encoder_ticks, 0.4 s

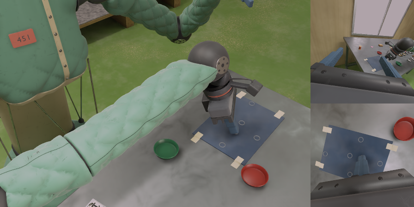R joints 87 12 -83 104 -111 83 55, 699 232 838, 31 23 -92, 60 -80 0, 0. L joints -6 45 49 138 -100 62 -3, 538 520 1023, 93 -35 -11, -36 -93 -2, 110. Torso joints 455. Camera 1034 -293 1501, -55 46 -70, 64 77 -1
3036,2183,1100,3231,790,2995,2673,0,1981,2557,2603,3623,907,2758,2014,110,455

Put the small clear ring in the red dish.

3050,2185,1114,3226,809,3006,2664,3,1981,2557,2603,3623,907,2758,2014,110,455
